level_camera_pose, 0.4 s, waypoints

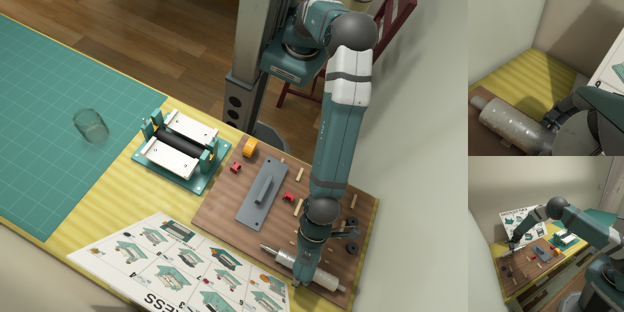R 265 752 47, 29 96 -3, -46 11 -88, 31, tips 15 23 124, 21 69 125, 4 69 125. Base. Camera 790, 8 89 45, 100 -9 0
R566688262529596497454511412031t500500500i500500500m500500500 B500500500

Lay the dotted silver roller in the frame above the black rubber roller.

R564661271528596492454506412017t503528491i499479493m500490497
